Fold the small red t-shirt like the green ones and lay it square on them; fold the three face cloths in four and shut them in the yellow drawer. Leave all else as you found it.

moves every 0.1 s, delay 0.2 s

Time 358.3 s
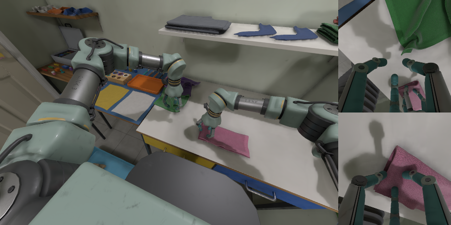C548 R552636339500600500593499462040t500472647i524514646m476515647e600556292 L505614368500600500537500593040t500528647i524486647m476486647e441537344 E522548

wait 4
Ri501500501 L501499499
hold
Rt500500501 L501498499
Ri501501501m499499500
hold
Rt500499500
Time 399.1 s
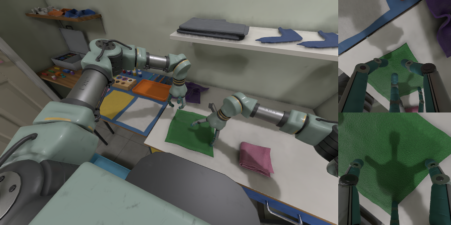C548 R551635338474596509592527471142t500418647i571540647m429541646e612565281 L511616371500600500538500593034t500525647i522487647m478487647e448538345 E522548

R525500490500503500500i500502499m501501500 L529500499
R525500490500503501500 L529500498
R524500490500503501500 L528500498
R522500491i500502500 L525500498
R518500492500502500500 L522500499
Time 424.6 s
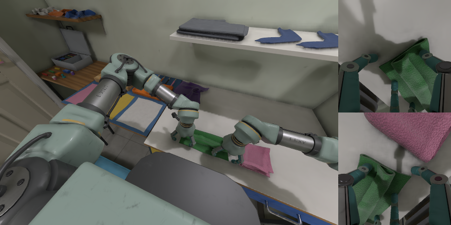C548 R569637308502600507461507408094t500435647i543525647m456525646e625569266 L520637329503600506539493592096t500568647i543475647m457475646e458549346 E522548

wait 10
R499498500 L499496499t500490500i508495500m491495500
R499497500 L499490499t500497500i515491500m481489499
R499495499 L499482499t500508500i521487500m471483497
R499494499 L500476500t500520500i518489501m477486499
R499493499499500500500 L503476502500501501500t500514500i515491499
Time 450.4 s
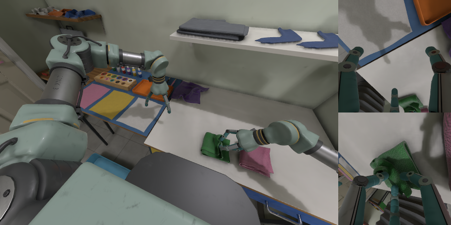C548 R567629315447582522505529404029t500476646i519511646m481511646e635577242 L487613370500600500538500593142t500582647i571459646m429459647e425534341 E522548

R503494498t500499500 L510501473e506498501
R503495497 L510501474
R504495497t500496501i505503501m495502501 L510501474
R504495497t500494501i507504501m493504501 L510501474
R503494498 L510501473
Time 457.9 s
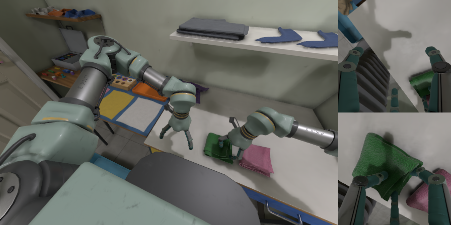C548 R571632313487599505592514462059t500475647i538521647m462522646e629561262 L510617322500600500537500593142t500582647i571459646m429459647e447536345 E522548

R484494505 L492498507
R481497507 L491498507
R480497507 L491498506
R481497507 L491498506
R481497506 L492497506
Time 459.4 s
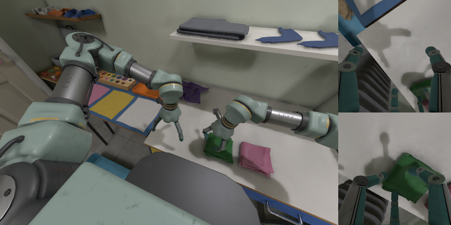C548 R553627320487599505592514463059t500475647i538521647m462522646e618559278 L500615331500600500537500593142t500582647i571459646m429459647e435533343 E522548

hold
hold
L501499498
hold
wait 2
R499501500
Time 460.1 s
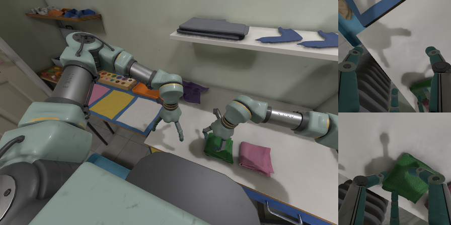C548 R553627320487599505592514463059t500475647i538521647m462522646e618559278 L501615331500600500537500593142t500582647i571459646m429459647e436533343 E522548

R499503500
R497506500
R497508500
R496510500
R497509500
R500506499
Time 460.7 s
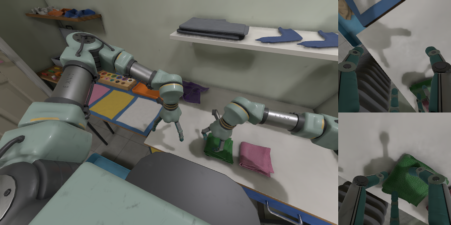C548 R552629321487599505592514463059t500475647i538521647m462522646e617560278 L501615331500600500537500593142t500582647i571459646m429459647e436533343 E522548

R504503497
R508501496
R510501495
R511500495
R510500494
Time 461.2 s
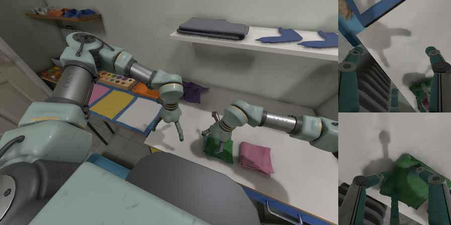C548 R553632320487599505592514463059t500475647i538521647m462522646e617562277 L501615331500600500537500593142t500582647i571459646m429459647e436533343 E522548

R509499495
R508500496
R506499497
R504499497
R502499498
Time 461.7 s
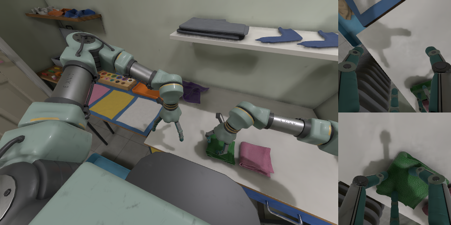C548 R558632318487599505592514463059t500475647i538521647m462522646e620562274 L501615331500600500537500593142t500582647i571459646m429459647e436533343 E522548

hold
hold
R500503499
R499506497
R496506493
R492504487
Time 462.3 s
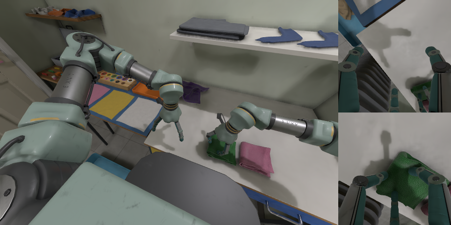C548 R559633318487599505592514463059t500475647i538521647m462522646e621562273 L501615331500600500537500593142t500582647i571459646m429459647e436533343 E522548

R489502483
R488502480
R488501480
R488501479
R488501480
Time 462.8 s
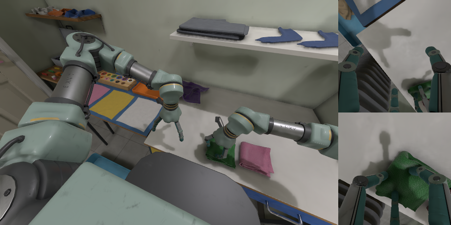C548 R556634313488599506592513463059t500475647i540521647m465521646e621564273 L501615331500600500537500593142t500582647i571459646m429459647e436533343 E522548

R488501480
R487501480
R487501480
R489502481
R491501483
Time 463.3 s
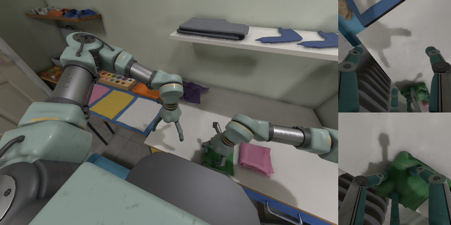C548 R551634305488599506592513463059t500475647i540521647m465521646e621565273 L501615331500600500537500593142t500582647i571459646m429459647e436533343 E522548

R493501487
R494501490
hold
hold
hold
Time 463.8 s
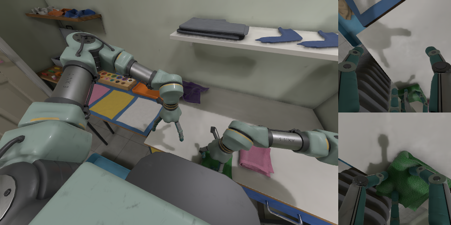C548 R547634300488599506592513463059t500475647i540521647m465521646e620566274 L501615331500600500537500593142t500582647i571459646m429459647e436533343 E522548

R499497497 L501498505501500500500
R499492497 L503498512503500499500
R499485498 L505497522504500498500
R500480499 L506497527505500498500
R501478501 L507496530506500498500
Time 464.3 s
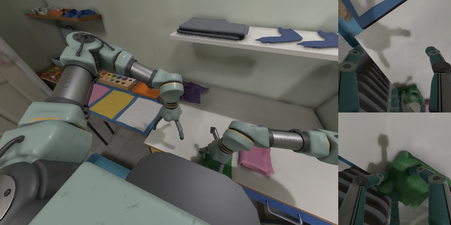C548 R546633299488599505592513463059t500475647i540521647m464522646e619566274 L501615334501600502537498593142t500582647i571459646m429459647e436533343 E522548

R503479501500501500500 L508497530506500498500
R505482504500506500500 L509498531506500497500
R508485505499511500500 L509499531506500497500
R510488509498515500500 L509499531507500497500
R512491510497517499500 L510500530507500498500
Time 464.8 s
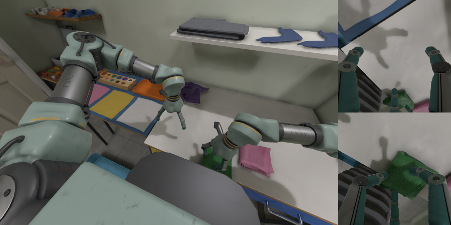C548 R548624300488599506590514459059t500475647i539521647m463522646e621560274 L505614348504599510537489592142t500582647i571459646m429459647e436533343 E522548

R513493511498518499500 L510501530506500498500
R514493511498518499500 L511501529506500498500
R514493511498518499500 L511501530506500497500
R514493511498518499500 L511500530507500497500
R513493511498518499500 L510501530506500497500
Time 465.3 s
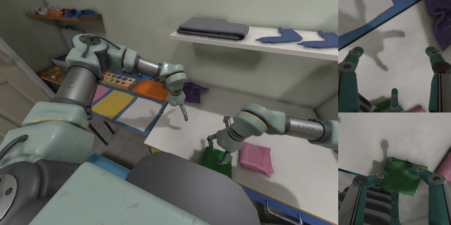C548 R554621305490599505576511436059t500475647i539521647m463522646e622558272 L510615363508598519537479591142t500582647i571459646m429459647e439534344 E522548

R514493511498518499500 L510501530506500497500e511505502
R513493512498517500500 L510501530506500498500
R514493512498517500500 L510500530507500498500
R513494511498517499500 L511501529507500498500
R512494510498518499500 L510501530506500497500
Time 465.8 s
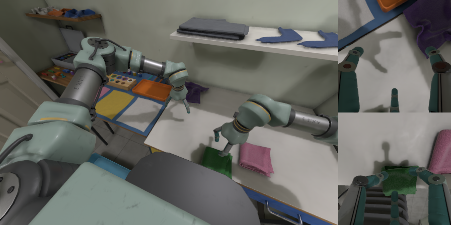C548 R559618310492600504558508419059t500475647i539521647m463522646e624557271 L514616376511596527536470589142t500582647i571459646m429459647e443536345 E522548

R510494510498517498500 L511501530505500497500
R509495510499515498500 L511501530505500498500
R507495509499514498500 L512501529505500498500
R507496508499514498500 L512501529505500498500
R506496508499513498500 L512501529505500498500
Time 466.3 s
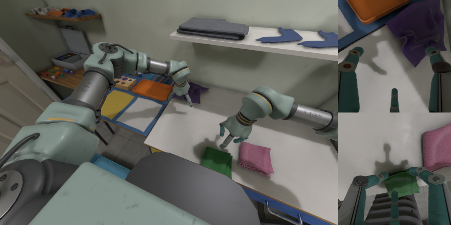C548 R565616316495600502532504405059t500475647i539521647m463522646e624556271 L520617392514592536534461585142t500582647i571459646m429459647e448540345 E522548

R506496508499513498500 L512501529505500498500
R506496508499513498500 L512501529505500498500
R506496509499514498500 L512501529504500498500
R505496508499512498500 L510501526504500498500
R504496506499511499500 L509501522504500499500
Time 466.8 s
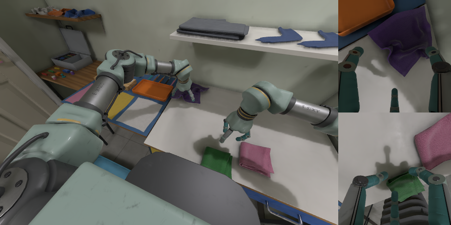C548 R568615320498600501511501401059t500475647i539521647m463522646e622555272 L526618406517589542533454582142t500582647i571459646m429459647e456546346 E522548

R503497504500508499500 L506500516503500499500
R502498502500506499500 L505499510502500499500
R501498501 L502499505
hold
L499498499
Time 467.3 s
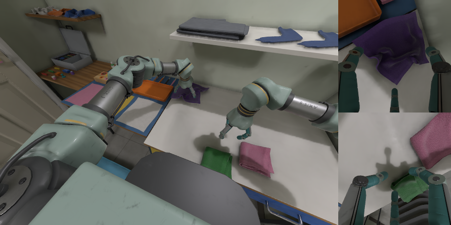C548 R570614322500600500497500400059t500475647i539521647m463522646e621554274 L529619415519587546533451581142t500582647i571459646m429459647e464550345 E522548

hold
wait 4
L498498498
hold
hold
hold
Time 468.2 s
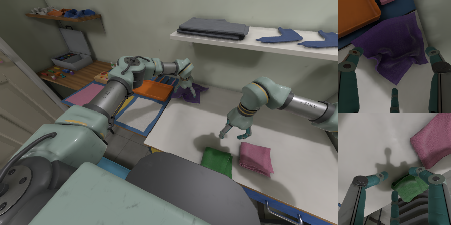C548 R570614322500600500496500400059t500475647i539521647m463522646e621554274 L529619415519587546532450580142t500582647i571459646m429459647e464551345 E522548

L499501499t500496500i496503500m504502500
L498504500t500488500i489507500m511506500
L498508501t500488500
L497509502499499501500t500490500i490506500m509505500
L496510502t500494500i496502500m508505500
L496511502t500495500i495503500m504502500
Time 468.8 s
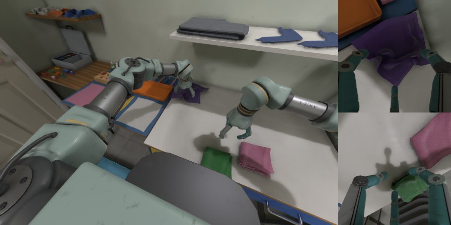C548 R570614322500600500496500400059t500475647i539521647m463522646e621554274 L529621416519587546532450581124t500570647i560465647m439465647e464552345 E522548

L496511502499500500500t500495500i496502500m504502500
L497511502499499500500t500503500i495503500m503502500
L497511501499499500500t500495501i486508501m514508501
L497512500t500498500i499500500m501501500
L497511500499500500500t500494500i494503500m506504500
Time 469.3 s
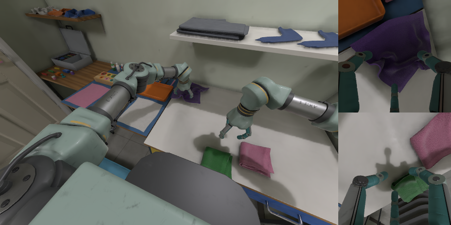C548 R570614322500600500496500400059t500475647i539521647m463522646e621554274 L527627418517588544532452582111t500566647i554469647m446469647e467556344 E522548

L498511500t500500499i506497499m494497499
L499510499
L499508498
L499506498
L499504498i501499500
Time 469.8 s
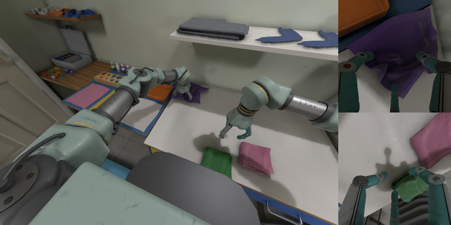C548 R570614322500600500496500400059t500475647i539521647m463522646e621554274 L527633418517589543532453583106t500562647i552470646m448470647e469560344 E522548

hold
hold
Lm499499500
hold
Li501498501m499498500
L499501497t500503500i504496501m496496500
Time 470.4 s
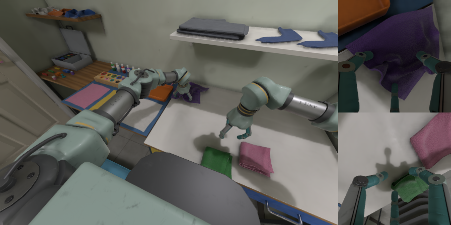C548 R570614323500600500496500400059t500475647i539521647m463522646e621554274 L527634419517588543532453583107t500562647i553470646m447470647e470562343 E522548

L498501494t500511500i513491500m487491500
L496501490t500520500i522485498m477486498
R499499499 L494502485499500501500i523484496m477485496
L493503480t500509499i518486494m483487494
L492504476498500501500m489490494
L491504472
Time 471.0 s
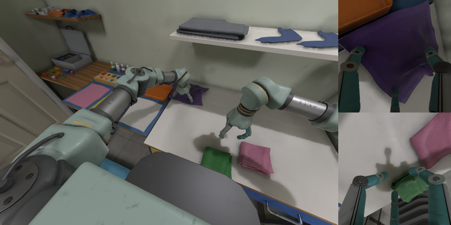C548 R570614323500600500496500400059t500475647i539521647m463522646e621554274 L526633416517589543532454583142t500582647i572460648m428460647e467560344 E522548

L490503470497501501500i505494496m495494496
L490503469i503496496m497496497
L490502470498501501500i501497497m499497498
L491502470498500501500i499499498m500499499
L491501470497500501500i498499499m501499500e489493501
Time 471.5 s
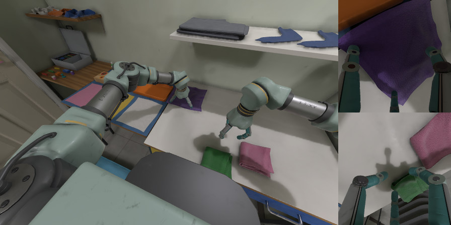C548 R570614323500600500496500400059t500475647i539521647m463522646e621554274 L523633404516590540533456584142t500582646i577455644m423455644e457555346 E522548

L491501470i497500501m503500501e490493501
L490501470498501501500i497501501m504500501
L491500470498501501500i496501502m505501502
L490500470i496502502m504501502
L491501469498500501500i496502502m504500501
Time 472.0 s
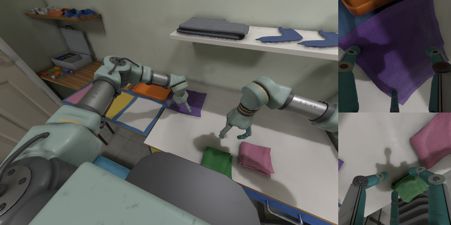C548 R570614322500600500496500400059t500475647i539521647m463522646e621554274 L519633391515591537535459585142t500582646i575456644m425457645e450551346 E522548

L491501469498500501500i497501502m503500501
L490501469497501501500i497501502m503500501
L490501469
L490501468498501501500i497500501
L490501468498500501500
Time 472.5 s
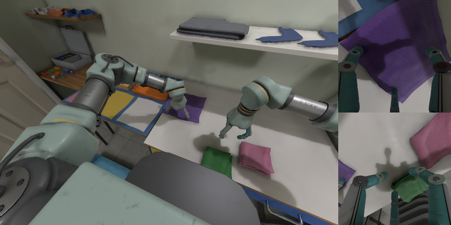C548 R570614323500600500496500400059t500475647i539521647m463522646e621554274 L516633378515593534536463586142t500582646i571459646m429459647e445549346 E522548

L490502468497500502500m501498500
L490502469i499498500
L490501469498500501500i499497500e497497500
Re499503501 L490501469498501501500
L490501468498501501500i500497500m500497499
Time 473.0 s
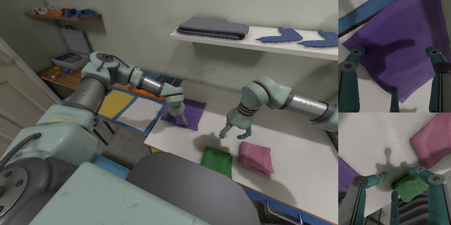C548 R570614323500600500496500400059t500475647i539521647m463522646e621554274 L512634364513594531537466587142t500582646i570461647m430460647e441548346 E522548

L491503468498501501500i500498500
L490501468497500501500
L491501470498500501500e501498500
L490501470498500501500m500498500e501498500
L491501472498501501500e501500500
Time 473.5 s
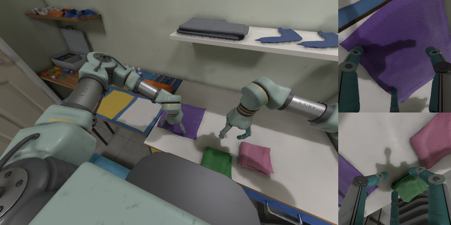C548 R570614323500600500496500400059t500475647i539521647m463522646e621555274 L508634351512595528538469587142t500582646i572459647m429459646e439547345 E522548

L492501475
L494501481
L495501486499500500500
Lm501499500
hold
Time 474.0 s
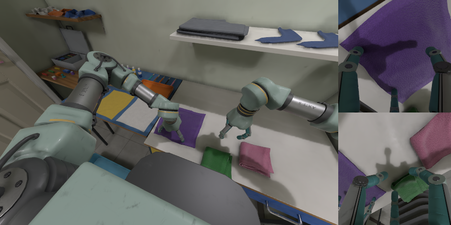C548 R570614323500600500496500400059t500475647i539521647m463522646e621555274 L505635341512596526539472587142t500582646i571459647m429458646e439547345 E522548

hold
hold
R499499501t500498500i492496500m507496500 L499493499t500490500i492504500m508505500
R498499503i489495500m510494500 L498486500t500487500i489506500m511507500
R497499505i489495500m510494500 L498481501t500488500i490506500m511507500
R496500507i492496500 L498481502t500492500i491506499m510506500
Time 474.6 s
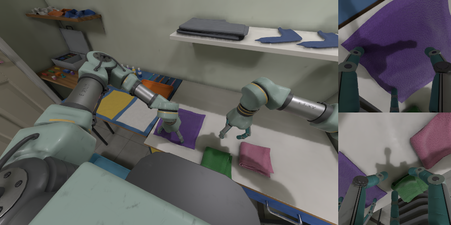C548 R570614323500600500496500400056t500474647i536520647m465521646e621555274 L505634339511596525539473588139t500577647i567460647m433461647e439547345 E522548

R496500508t500506498i494497498m505497498 L499484502t500494500i491506500m510506500
R496501509t500500499i497498500m502498500 L500489502t500495500i490506500m510506500
R496501509500499500500t500504499i494497499m505497499 L500491504500502501500t500495500i490506500m510506500
R495501510500497500500t500509497i487492495m513492496 L500491508499504502500t500494500i490506500m510506500
R495501512500495500500t500499501i499499500m500500501 L499491511498507502500t500493500i490506500m510506500
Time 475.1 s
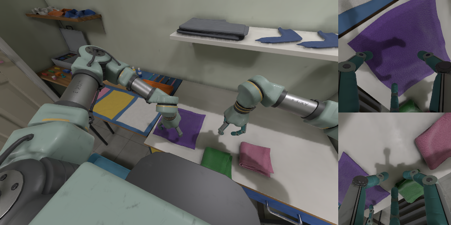C548 R569615327500600500496500400039t500475646i525515646m475515646e619555277 L504627340512596525539473588106t500563647i552470647m449470647e436542345 E522548

R494501513500494500500t500495501m499501501 L499493514497508502500t500492500i490506500m510506500
R494502513500493500500m495503503 L498495516497509503500t500491500i490506500m510506500
R494502514501493500500 L499497517497510503500t500491500i490506500m510506500
R494502514501493500500 L499498517497510503500t500491500i489506500m510506500
R494502514501493500500 L499498518497510503500t500489500i489506500m511506500
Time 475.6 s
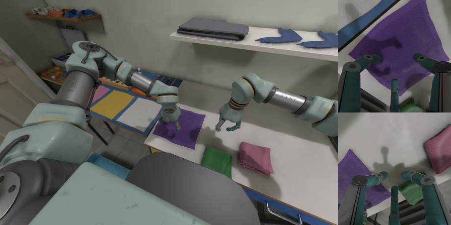C548 R566616333500600499505499400037t500473646i523513646m477513646e615555281 L504625346510597520550478584076t500552647i538478647m463479647e434539344 E522548

R494502514500493500500 L499497518497510503500t500488500i490506500m509505500
R494502514500493500500 L499497517497510503500t500488500i495503500m505503500
R494502514500493500500 L499497517497510503500t500488500i496502500m503502500
R494502514500494500500 L499497517497510503500t500498500i497502499m503502499e505495500
R494502514500494500500 L499497517497510503500t500493497i487507495m512507495
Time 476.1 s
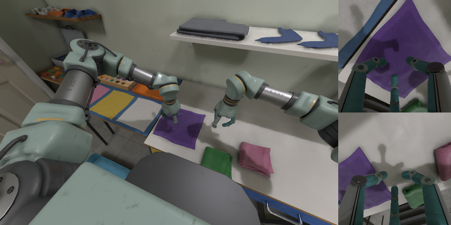C548 R563618340500600500516500401038t500473646i523513646m477514647e609555285 L503624355508599513564484575046t500536647i525486647m475486647e434537343 E522548

R494502513501493500500 L499497517498510503500t500495500i499500500m501500500
R494502513501493500500 L499497518498510503500t500491498i492505497m508504497
R494502514501493500500 L499497518497510503500t500501501i506497502m495497502
R494503514500493500500 L499498517497510503500t500500501
R495503514500493500500 L499498517497510503500m494497502
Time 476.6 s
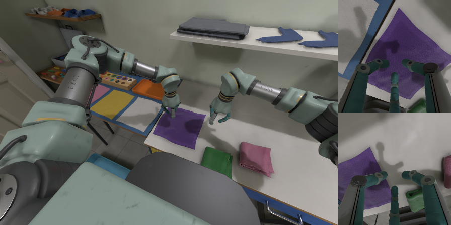C548 R561619346500600500526500404038t500473646i523513646m477514647e604555290 L503623363505600508576491565029t500526645i518490645m482489645e436535343 E522548

R494502514500493500500 L499498517497510503500
R494502514500493500500 L500498517497510503500
R494503514501493500500 L500499516498510502500
R495504513501493500500 L500500516498510502500
R495505513501493500500 L501502516499510501500
